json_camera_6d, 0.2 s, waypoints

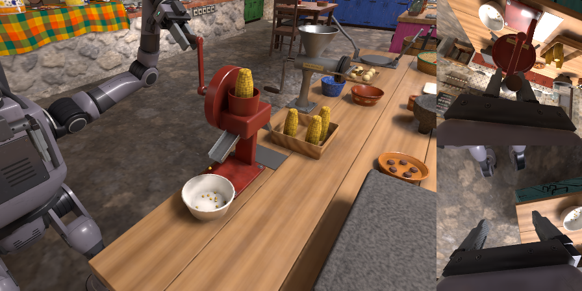R -384 42 503, 1 82 57, 61 -45 65, 94. L -85 -300 789, 53 85 -6, 60 -32 74, 32. Camera 1445, -1 -82 -57
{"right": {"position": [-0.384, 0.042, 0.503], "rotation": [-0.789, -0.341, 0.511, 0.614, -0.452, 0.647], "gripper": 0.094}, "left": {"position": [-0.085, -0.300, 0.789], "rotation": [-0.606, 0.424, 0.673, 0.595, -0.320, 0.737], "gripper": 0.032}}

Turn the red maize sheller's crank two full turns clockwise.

{"right": {"position": [-0.384, 0.042, 0.502], "rotation": [-0.789, -0.342, 0.511, 0.614, -0.453, 0.646], "gripper": 0.094}, "left": {"position": [-0.120, -0.264, 0.755], "rotation": [-0.610, 0.421, 0.671, 0.601, -0.306, 0.738], "gripper": 0.000}}
